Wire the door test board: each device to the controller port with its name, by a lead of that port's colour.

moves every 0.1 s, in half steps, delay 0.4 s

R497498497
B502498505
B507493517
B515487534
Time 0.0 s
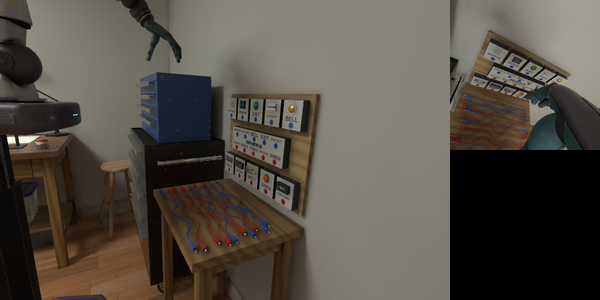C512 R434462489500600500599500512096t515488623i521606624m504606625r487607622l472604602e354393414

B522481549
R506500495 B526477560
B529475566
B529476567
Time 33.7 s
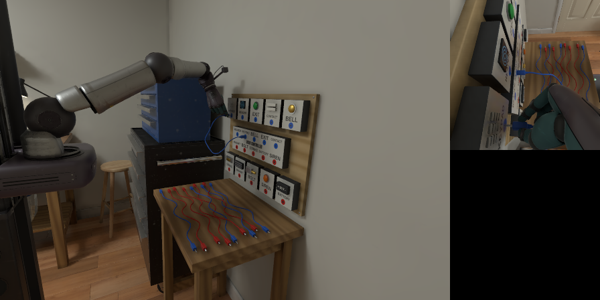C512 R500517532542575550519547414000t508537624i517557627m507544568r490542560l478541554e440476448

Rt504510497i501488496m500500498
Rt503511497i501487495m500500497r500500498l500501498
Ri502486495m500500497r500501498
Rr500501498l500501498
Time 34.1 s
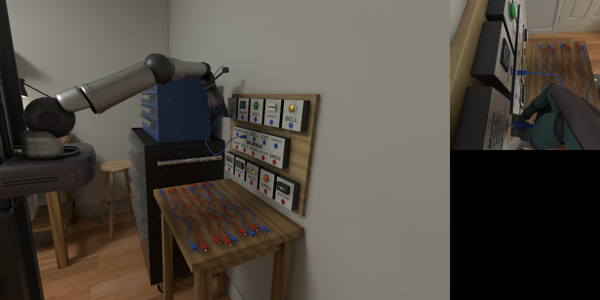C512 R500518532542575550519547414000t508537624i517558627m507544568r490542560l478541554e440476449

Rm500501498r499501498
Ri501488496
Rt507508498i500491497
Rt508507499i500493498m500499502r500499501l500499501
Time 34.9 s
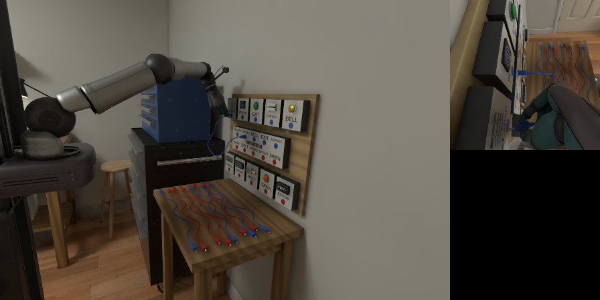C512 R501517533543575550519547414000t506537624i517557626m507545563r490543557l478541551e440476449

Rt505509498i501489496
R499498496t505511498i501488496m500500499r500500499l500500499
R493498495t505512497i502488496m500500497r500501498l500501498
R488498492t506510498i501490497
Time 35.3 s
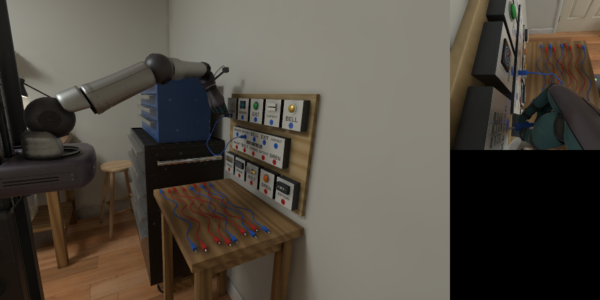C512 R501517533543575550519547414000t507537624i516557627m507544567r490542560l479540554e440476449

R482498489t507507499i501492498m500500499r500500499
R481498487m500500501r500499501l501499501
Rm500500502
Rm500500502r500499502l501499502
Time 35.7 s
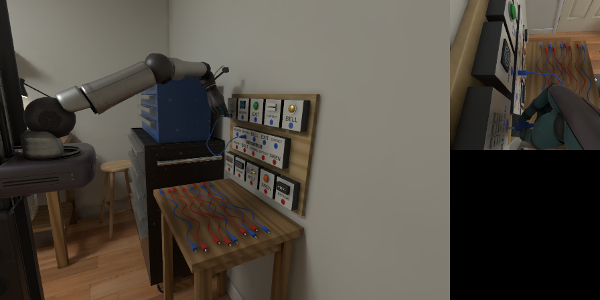C512 R500517532543575550519547414000t506537624i516557627m507544565r490543558l478541553e440476448

hold
hold
hold
hold
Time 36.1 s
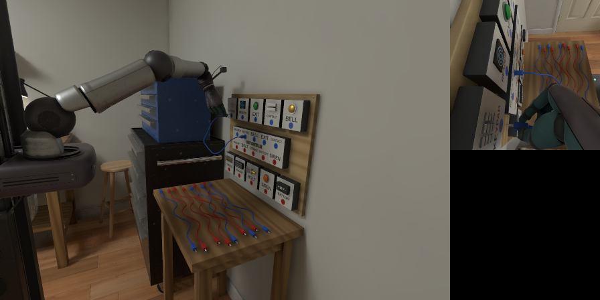C512 R498517531543575550519547414000t509536625i516557627m507544566r490541559l479540554e441474446

R502494496502494499500
R505490496503490497500
R508486493503486495500
R508488493505486493500
R507494496503488495500
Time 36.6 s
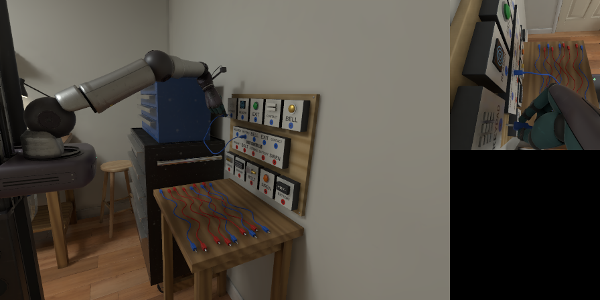C512 R498517531542575551520547414000t509536625i516557627m507544567r490541560l479540554e441474446

R507500499
R507506502
R508508503
R508506503
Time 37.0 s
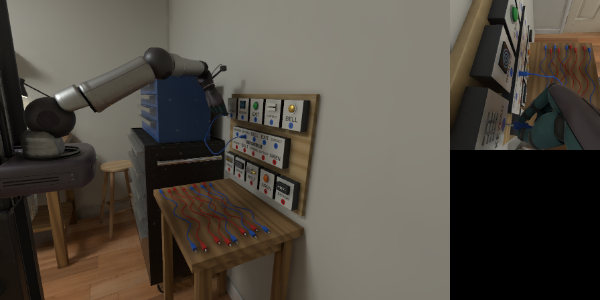C512 R499516531541573555527548417000t509536625i516557627m507544567r490541560l479540554e442472442

R508500503
hold
Rt505509498i502491497m500500501
R506498498t504510497i502490496
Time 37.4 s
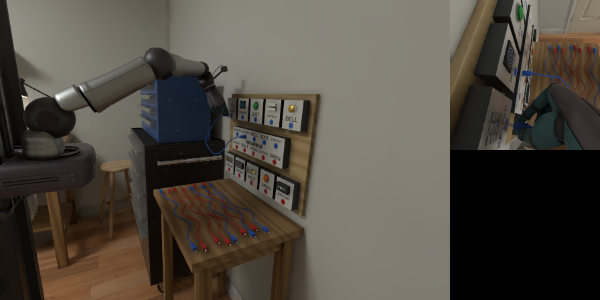C512 R500517532540572556529548417000t509536625i516557627m507544567r490541560l479540554e442473442

Rt504511497i502488496m500500499r500501499l500500499
Rr500501498l500501499
Rt504511497i502486496m500500497l500501498
Rt504511497r500501498
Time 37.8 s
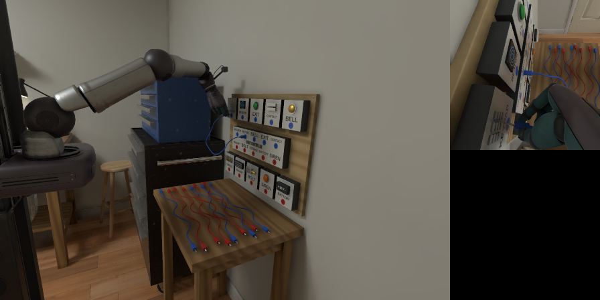C512 R501517532540573556529548417000t509537625i516558627m507544568r490541560l479540554e442474443

Rm500501497r500501498l500501498
R497498497r500501498
R491498492
R484498487t507508499i501490497
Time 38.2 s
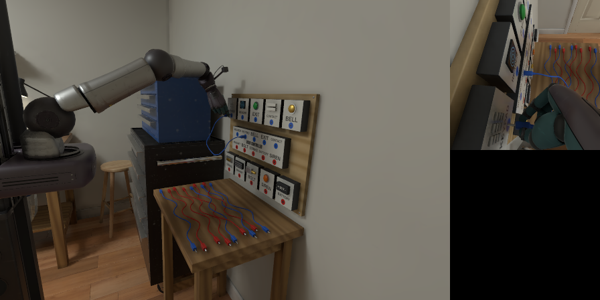C512 R501517532540573556529548417000t507538624i516558627m507544565r490542558l478541553e442474443

R480498486t507507499i501492497m500499502r500499501l501499501
R484498487m500499503r500499502l501499502
R489498491m500499503r500499503l501499503
R495498494m500500502
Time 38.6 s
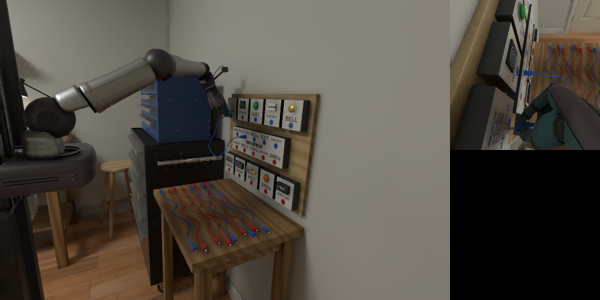C512 R500517532540572556529548417000t506538624i516557627m507545563r490543556l478542551e442473442

hold
hold
hold
hold
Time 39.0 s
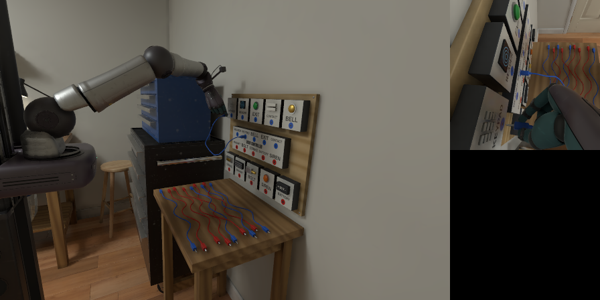C512 R498517531540572556529548417000t509536625i516557626m507544567r490542560l479541554e442472440

R503492500
R507488502501502502500
R508490503
R508498503
R508504503
R508508503
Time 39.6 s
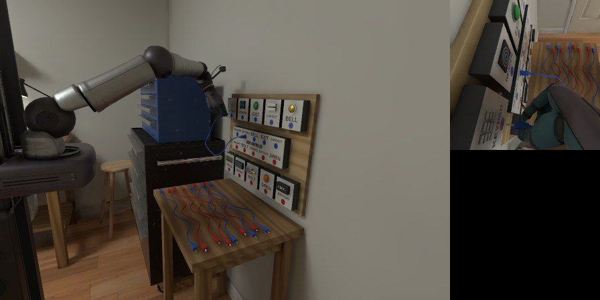C512 R499517531540572556529548417000t509536625i516557626m507544567r490542560l479541554e442472441

R510506502
R510502502
hold
hold
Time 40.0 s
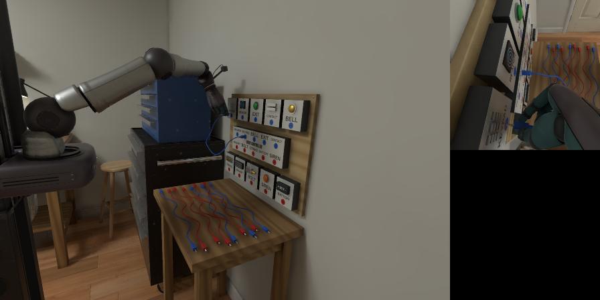C512 R500517532540572556528549417000t509536625i516557626m507544567r490542560l479541554e442474443

Rt505509497i501490497
Rt504510497
Rt504511497i501489497m500500499r500500499l500500499
Rt504512497i502488496m500500498r500500498l500501498
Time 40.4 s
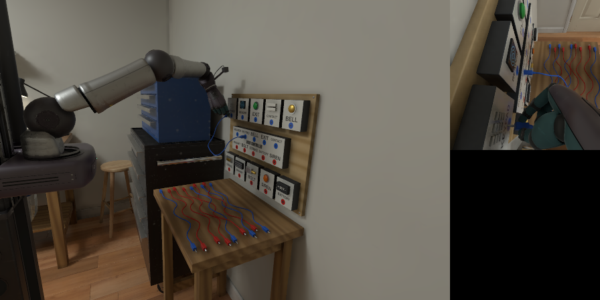C512 R501517533540573556528548417000t508537625i516557626m507544567r490542560l479541554e442475444

Ri502487496m500500497r500501497
Ri502488496l500501498
Ri502488496m500501498
hold
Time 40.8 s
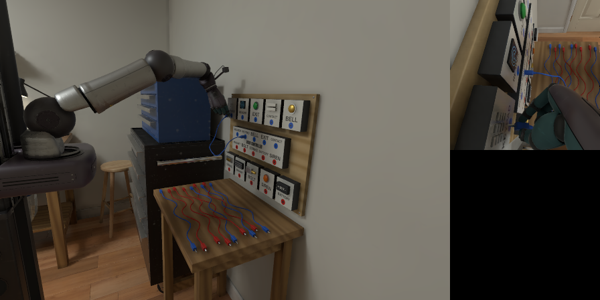C512 R502517533540572556528549417000t507537624i516557627m507544566r490542559l478541553e442475444

Rr499500499
Ri502489496
Rt505510498i501490497
Ri501491497m500499501r500500501
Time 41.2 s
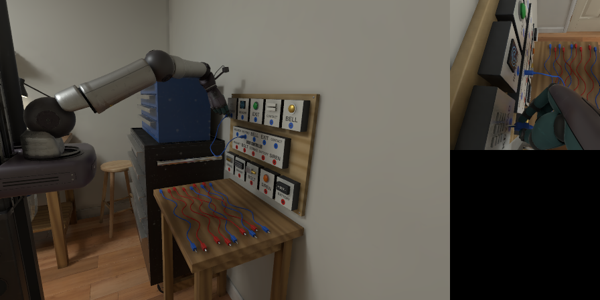C512 R502517533540572556528549417000t507537624i516556626m507545564r490543557l478542552e442475444

Rt506508499i500493498m500499502l501499501
Rm500499503r500499502l501499502
Rr500499503l501499502
R495498494m500500502l500499502
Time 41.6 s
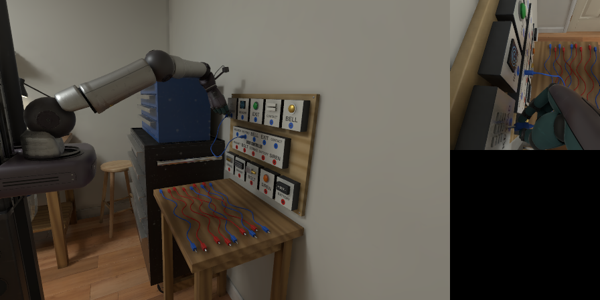C512 R502517533540572556528549417000t507537624i517557626m507545563r489543556l478542551e442475444

R480500486500498500500
R461506476498496501500
R440520464496488501500
R427538457493480501500e515476434
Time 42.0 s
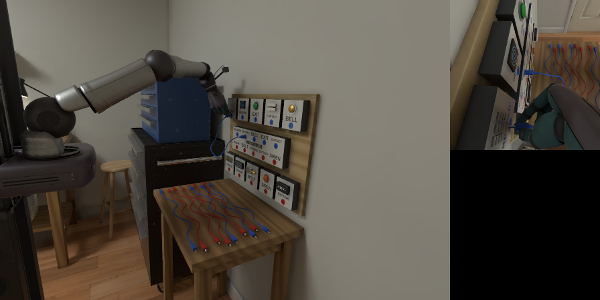C512 R502517533540572556528549417000t507536625i516557627m507544566r490542559l479540554e442474444

R421560457489468499500t504510497i501491497m500500501
R424578457487460498500t503511497i501490497
R432588464485454497500t503512496i502489496m500500499r500500499l501501499
R441594469483454496500i502488496m500500498
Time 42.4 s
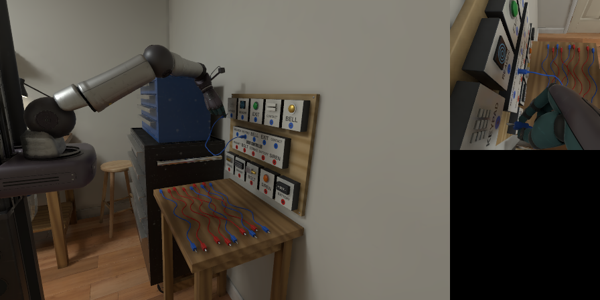C512 R494520529537573557532547418000t509536625i516557627m507544567r490542560l478540554e443470436

R449598475483452496500t503513496i503487496m500500497r500501498l501501498
R459598480484452493500t503514496i502486496m500500497r500501498l500501498
R466598485485452492500r500501498
R471596488485452492500i501488496m500501498r500501498
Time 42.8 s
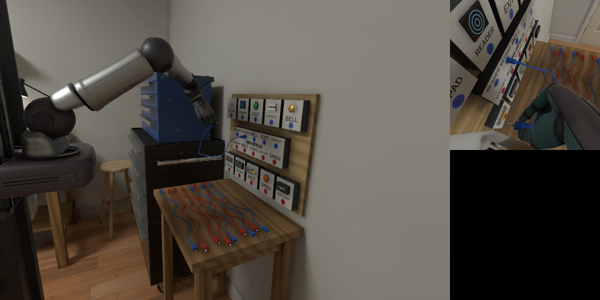C512 R482533523525577558552540424000t509536625i516557626m507544567r490542559l478541554e446469427

R477598491487452490500t506509498i501491497
R479598494487452490500t506508498i500493497m500500501r500500501l501500501e521538500
R485598497487452488500m500499503r500499502l501499502e522542505
R490598501487452488500r500499503e522546507
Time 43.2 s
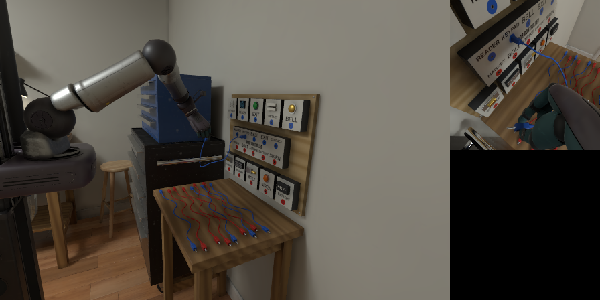C512 R476550521513582556572531438000t507537624i517556627m507544564r490543557l478542552e448472424

R495598504488452486500t505509498m500499503r500499502
R504598507490452485500
R515596514491452484500t504510498i502490498l500500501
R527594519493452485500t503512497i502489497
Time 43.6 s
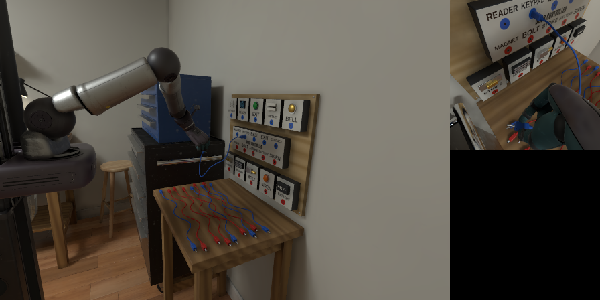C512 R473566521504585552588522457000t509536625i516557626m507544566r490542559l479541553e452478425

R539594527493452485500i502488496m500501499r500500499l500500499
R553592534494454484500t502513496i502487495m500501498r500501498
R562590539496458483500t502514496i502487495m500500497r500501497l500501498e515580524
R565586539497464484500i502486496m500500497l500501498e512582524
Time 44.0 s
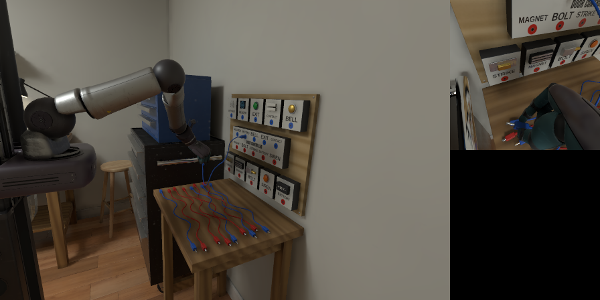C512 R475582523498588547597512481000t510536625i516557627m507544567r490542560l478540554e455486428

R560578533498472489500m500501498
R549566527499480493500r500500499
R534550518i501487495m500501499
R523536512
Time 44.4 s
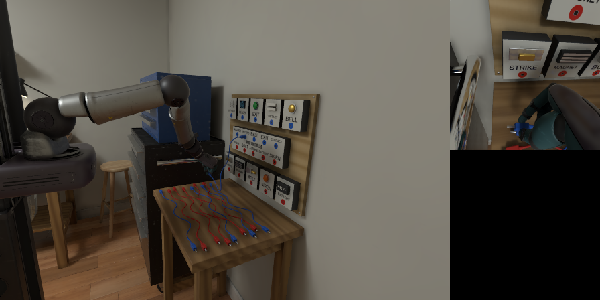C512 R483597529494590543600504506000t507537624i517556626m507544564r490543557l478541552e457498432

R512520505i501489496
R506508500502500499500t507510498i501491497
Rt507508499i501493498m500499502r500500501l501500501
Rt507509498i501492497m500499503r500499502l501499502
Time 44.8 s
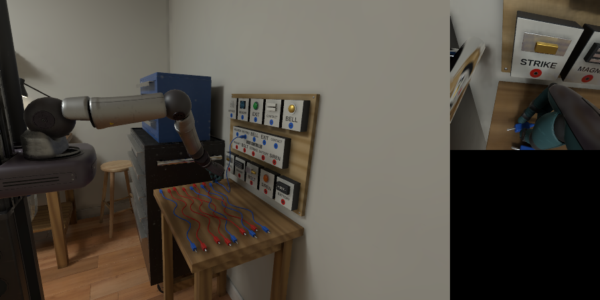C512 R490607533493591542599501514000t506537624i516556626m507545563r490543556l478541551e457507435

Rt506510498i502490497
Rt505512497
Rt504513496i502488496m500500499r499501499l500501499
Rt503512496i501489496l500501499
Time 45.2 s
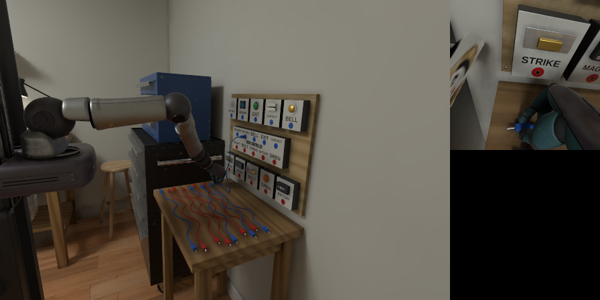C512 R491608533493591542599500515000t507536625i516556627m507545564r490542557l479541552e457508435

Rt501505499i500495499m500500499r500500499
Rt500499500i500501500m500500501r501499501l500499501
Rt500497500i500502500
Rt500495500i500504499
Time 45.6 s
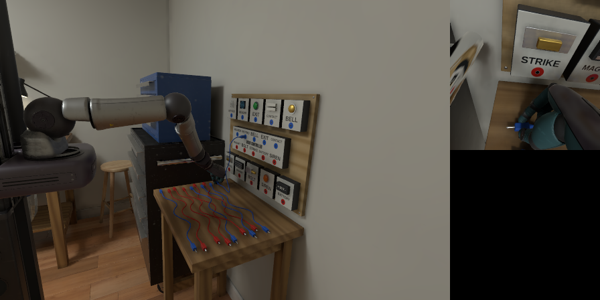C512 R491608533493590542599500515000t507536624i516556626m507544565r490542558l478541552e457508435

Rt503489500i499509499m500499503r500500502l500500502
Rt506489500i499509498m500498504r500498503
Rt508490500i499505499m500499504r500498504
Rt507495500i499500500m499499504r500498503l500500502
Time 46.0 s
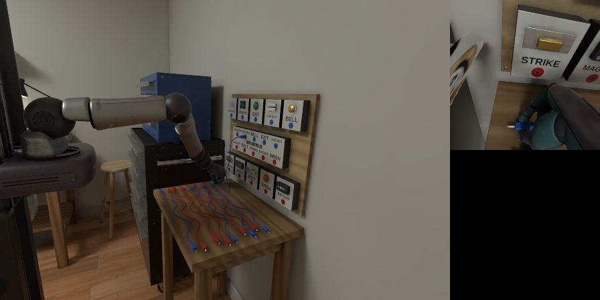C512 R491608533494590542599500515002t507535624i516559627m507545566r491541559l478540553e458508435

Rt503502500
Rt500504500i500498500r500500502
Rm500500502r499501503l501499503
Rt499503500m500501502l501499503
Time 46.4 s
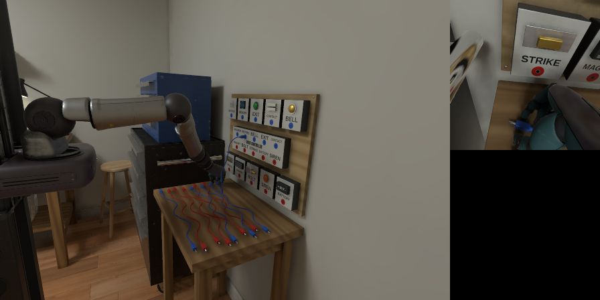C512 R491609533493590542599500514015t515524624i515567625m507543570r491539562l478540555e458508435

hold
hold
R500500494510498502500m500501501
R502502493521496503500
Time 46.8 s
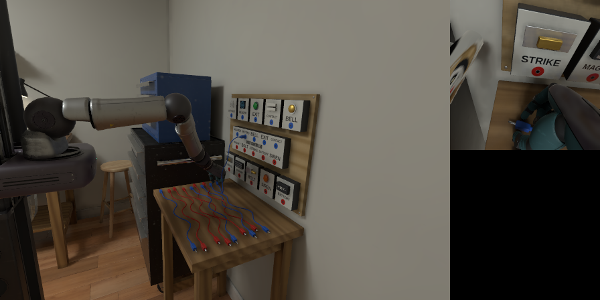C512 R491608533493590542599500514010t515528624i515565625m506542573r490540565l479540558e458508435

R502504487528496505500
R502504487531496505500
R502504487531494505500
R501504489534494505500
R502506487534494505500
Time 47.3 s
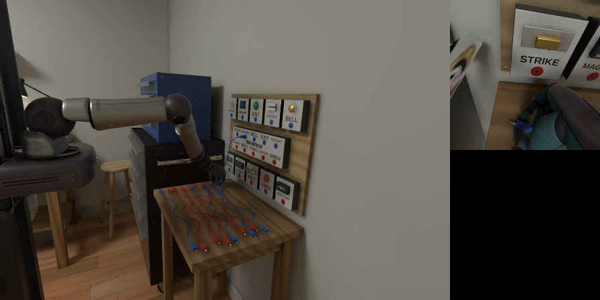C512 R491609533492588547599500516010t515529624i515565625m506543574r490540566l479539559e459511431

R502506487531496505500
R502504490524496503500
hold
Rt498499500
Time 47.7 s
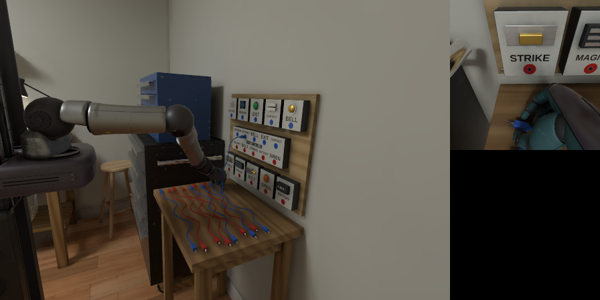C512 R491609532488578561598500519010t516529624i515565625m506544574r490540566l479539559e462522418

hold
hold
Ri499500500
Rt499504500i500496500
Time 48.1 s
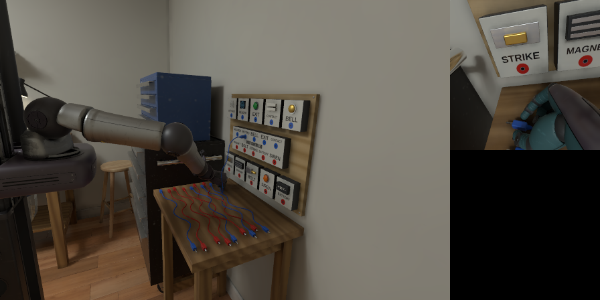C512 R492609531485570570598500521010t516529624i515565625m506544574r490540566l479539559e462531411

hold
Rt499505500i500495500
Rt499505500i501495500
Rt499505500i501495500
Rt499505500i501495500
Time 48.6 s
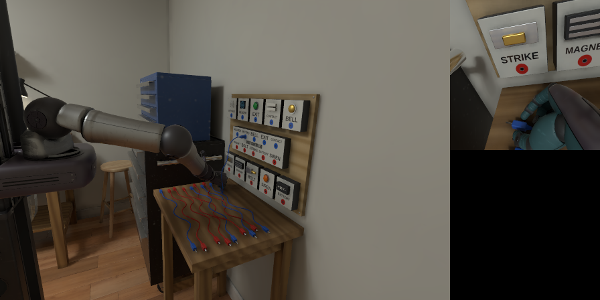C512 R492609531485569571598500521009t516530624i515563625m506544574r490540566l479539559e462532411

Rt499503499i500497499
Rt499509497i501491497m500500499r500500499l500500499
Rt500515495i502486495m500500497r500500497l500500497
Rt500516495i503484495
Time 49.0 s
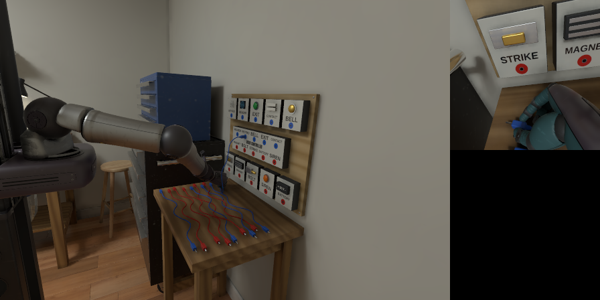C512 R492609531485569571598500521002t516534625i516559626m506544574r490540566l479539559e462531411

R495488497500502500500t500516495m500500497r500500497
R486470493498504501500m500500497r500500497l501501498
R470444483498510504500t500513496i501487495m500500497l501501498e507458484
R453424472498518507500t500509498i500491497m500500497r500500497l501501498e509436479
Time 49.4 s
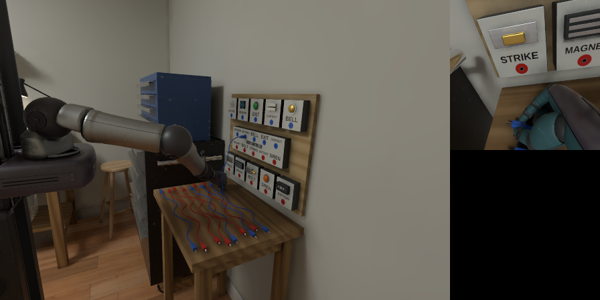C512 R492610531485569571598500521000t517535625i516557626m506544573r490540564l478540557e462531411

R438412464496528511500t500508498i500492497m500500497r500501497l500500498e506432476
R428406459496538514500t500509497m500500497l500500498e505428485
R429402460496544517500t501511497i502490497m500500497l500501498
R438404464496546517500t501512496i502488496m500500497r500501498
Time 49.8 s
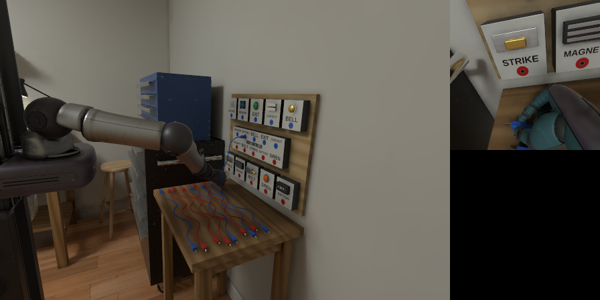C512 R489604529487570571598501517000t516535625i516557626m506544569r490540561l479540555e463526409

R451400471497546518500t501513496i502487496l500501499e496436514
R465396477498548520500t501515495i502485494m500501498e496442514
R479392484500548518500t501516495i503484494r500501499l500500499
R488390492502548517500
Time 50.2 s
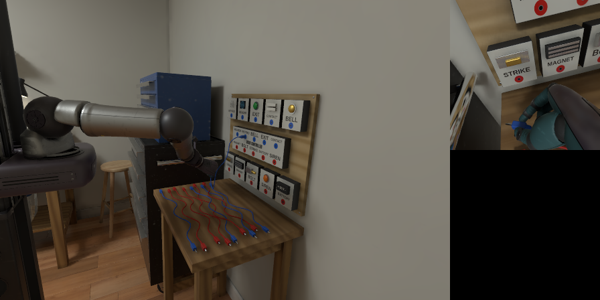C512 R479590524496570571600509497001t515535625i516557626m506544565r490541558l478541552e464514407

R495388497503548519500r500501499
R503386500504548517500r499501499e489452530
R508384503506548519500e488456532
R512384505507548518500e486458536
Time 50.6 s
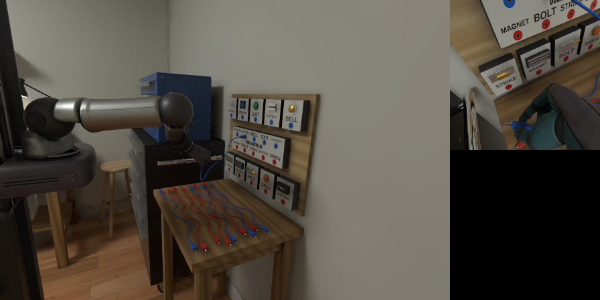C512 R474573520508571570594519471001t515535625i516557626m506545563r490542557l478542551e463505409

R516384507509548516500e484458537
R519384510509548516500t501512496i501489496e483458541
R525384513510548515500t501508498i500492498e481462545
R530384517513548515500m500500501r500500501l501500501
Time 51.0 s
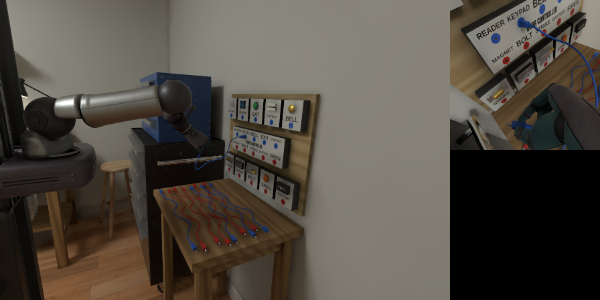C512 R476555520520570569580529448001t515535625i517557626m506545563r490543556l478542551e461497414

R537390518512546514500m500499502
R546394523513544512500r500500502l501499502
R555410527512540511500
R561432532511532507500t501509497
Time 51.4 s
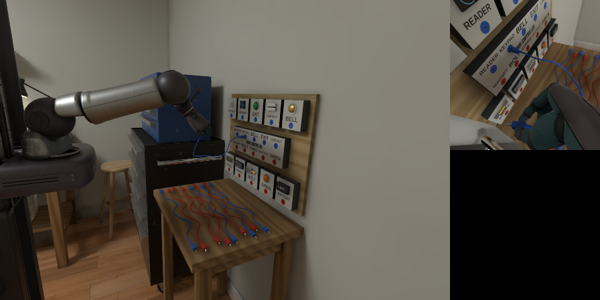C512 R480537522531569565561538430001t515535625i516558626m506545563r489543556l478542551e458491421

R561456532508522503500t501511497i502489496
R555478527t501512496i502488495m500501499r500500499l500501499
R540490519503506500500t501513496i502486495m500501498r500500498
R522496507t501509497i501491497
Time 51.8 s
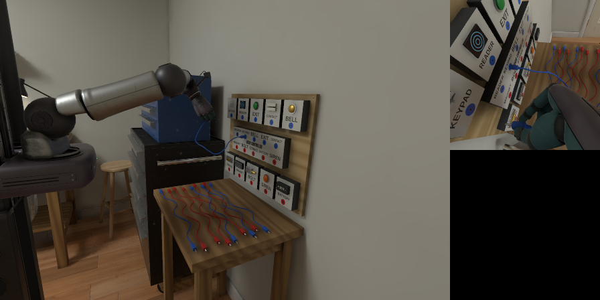C512 R488521526542567561539547421001t515535625i516558627m506544565r490542558l479541553e454486431

Ri501492498m500499500
Rm500499501r500500501
Rt501508498l501499501
Rm500500501
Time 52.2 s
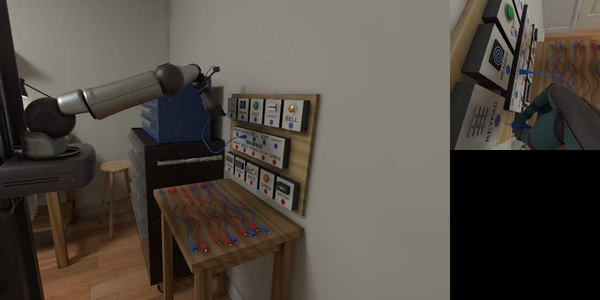C512 R496517531545567559533549420001t515535625i516557626m506545564r490542557l478542552e451486437

R500500497502500499500
R503500497503502495500
R506502498507504489500
R509502498
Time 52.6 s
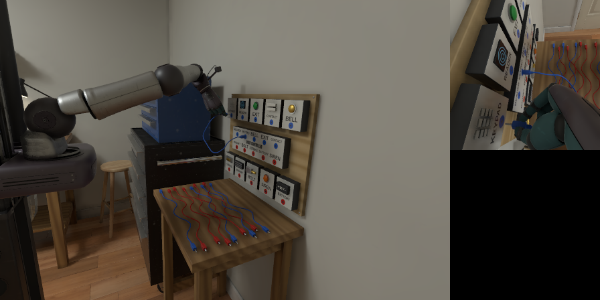C512 R497517531545566559533550420001t515536625i516558627m507544564r490542558l478541552e451486437

R507504499
R507506502
R507506502
R508504503
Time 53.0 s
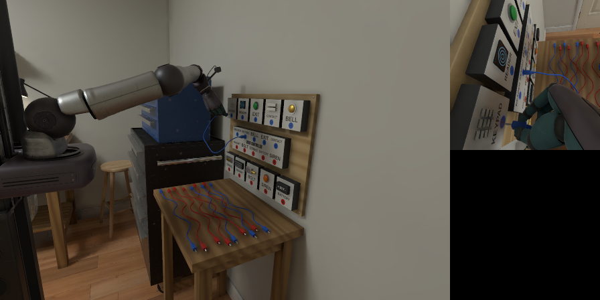C512 R498517531548564560534550420001t515535625i516558626m507544565r490542558l479541553e452486436

R508500501
R506496500
R504496499
Rt501509498i502490497
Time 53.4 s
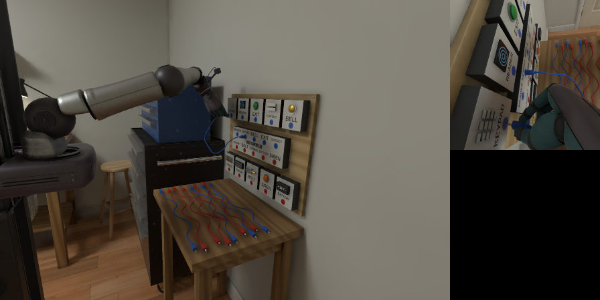C512 R499518532550562560534550420001t515535625i516558626m507544565r490542558l479541553e452487437

Rt501510497i502488496
Rt501511496i502487495m500500499r500500499l500501499
Rt501512496i502486495r500501498
Rt502514495i503485494m500501498
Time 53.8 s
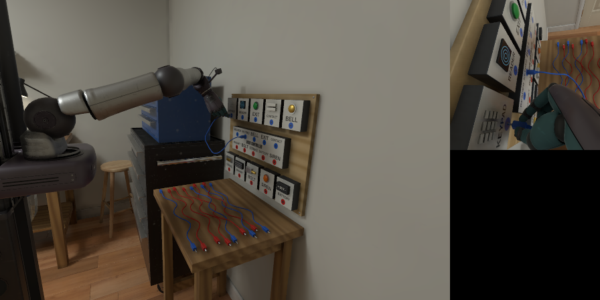C512 R500518532550562560534550420001t515536625i516558627m507544565r490542558l479541553e452487437

Rt502516495i503484494l500500499
hold
hold
R504496502t503518494i503481493
